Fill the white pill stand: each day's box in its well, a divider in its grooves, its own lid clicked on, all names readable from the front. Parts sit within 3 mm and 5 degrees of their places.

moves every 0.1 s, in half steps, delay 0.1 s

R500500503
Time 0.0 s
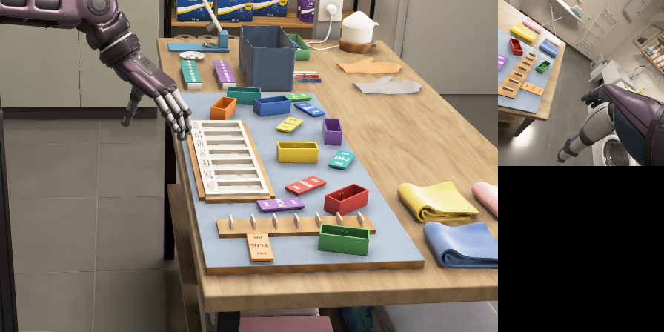C524 R472620554500600500597500474081t513490603i518589604m503590605r489590602l476588586e386566538

R500504503
R500514503e498516499
R499530502e497532500
R499544502e497544500
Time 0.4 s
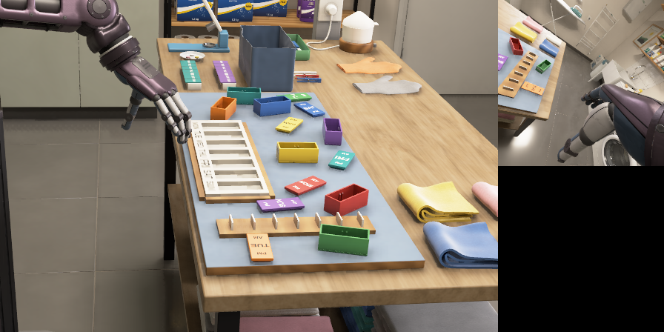C524 R472622554500600500597500474081t513490603i518589604m503590605r489590602l476588586e386567538

R499548502e500540500
R500546503e500542500
R500542503e500544500
R500544503e498546499
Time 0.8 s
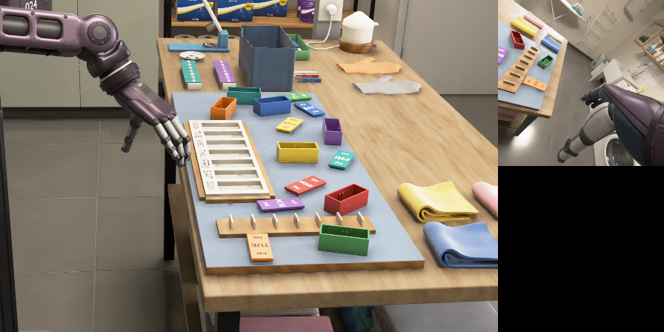C524 R472633554500600500597500474081t513490603i518589604m503590605r489590602l476588586e386578538

R500546503e498548499
R500546503e498548499
R498546503e497548500
R498544503e498544499
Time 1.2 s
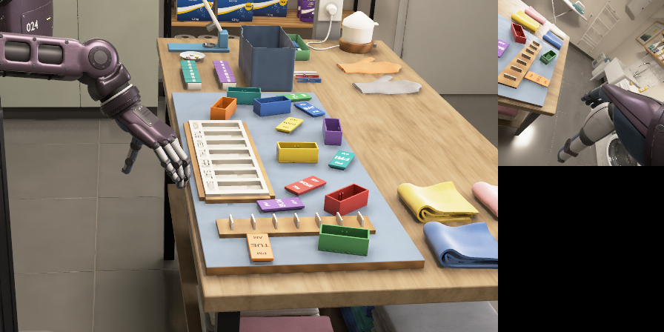C524 R472642554500600500597500474081t513490603i518589604m503590605r489590602l476588586e386585538

R499536502e497542500
R500522503e500534500
hold
hold
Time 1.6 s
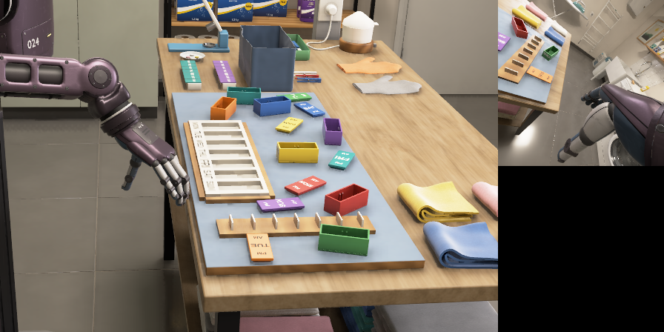C524 R472648554500600500597500474081t513490603i518589604m503590605r489590602l476588586e386594538

hold
hold
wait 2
Rr500496501
Ri501500500m501500500r500476499l501487505
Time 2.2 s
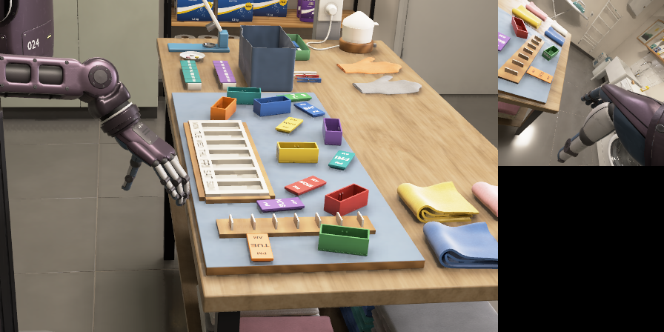C524 R472648554500600500597500474081t513490603i518589604m503590605r489590602l476588586e386594538

Ri502500500r501449481l504461502
Rm502500500r502451459l506447481
Rr504472456l505461461
Rl503484465
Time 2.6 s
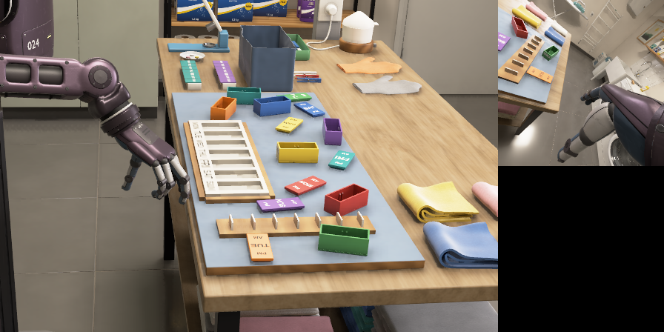C524 R472648554500600500597500474081t513490603i519589604m504590605r490540584l479548587e386594538

Rr500500490l501499483
hold
Rl501500498 B501499502
B503497509
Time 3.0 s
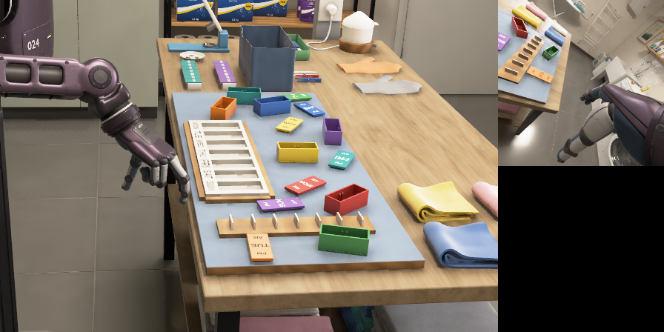C524 R472648554500600500597500474081t513489603i520589604m505590605r492534556l482532553e386594538

B507494521
Rl500500499 B511490534
B515486546
B519483556
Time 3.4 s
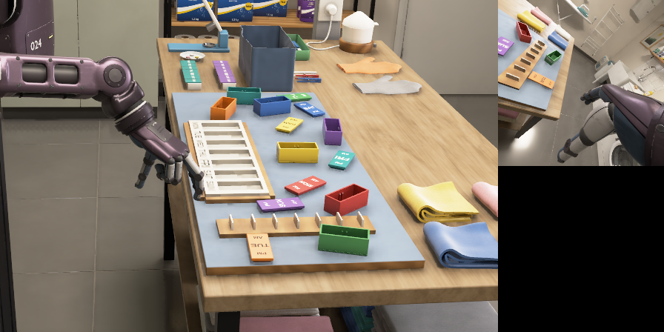C524 R479648557500600500598500480081t513489603i520589604m505590605r492534556l483532551e395594536

Rl500501499 B522480564
B524478571
B526478575
B527477578
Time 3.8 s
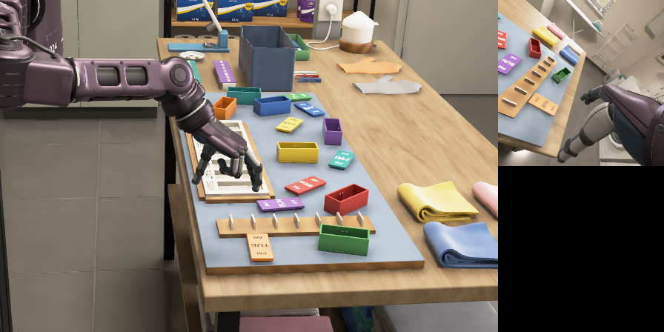C524 R504648568500600500600500498081t513489603i520589604m505590605r492534556l482533550e425594532

B526477578
B525478574
B524479570
B522481564
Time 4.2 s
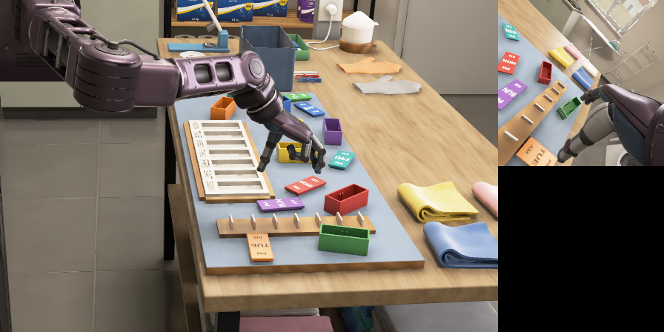C524 R533648591500600500597500523081t513489603i520589604m505590605r492534556l482533550e469594537

R499500502 B519484556
B516486546
B511490533
B507493521
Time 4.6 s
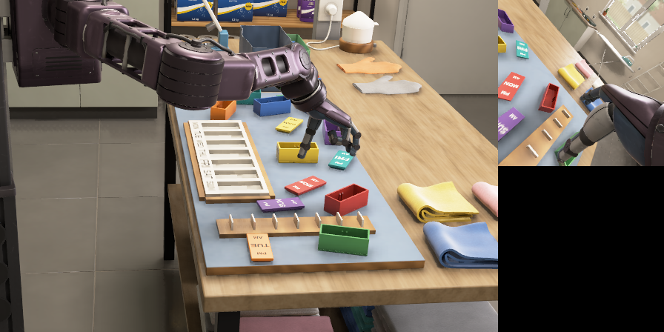C524 R546648607499600500593501537081t513489603i520589604m505590605r492534556l482533550e487594543

B502497509
hold
hold
hold
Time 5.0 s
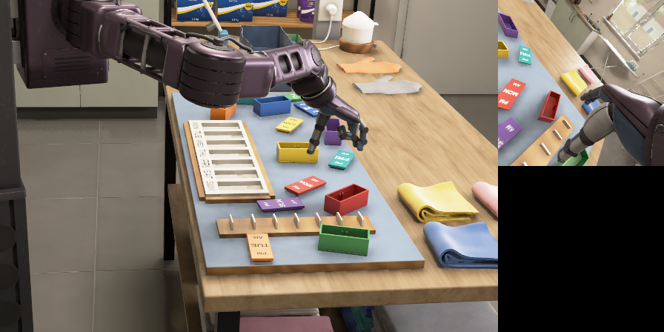C524 R549648612500600500591500541081t513489603i520589604m505590605r492534556l482533550e493594545

hold
hold
R496500502502500501500
R492500504502502504500
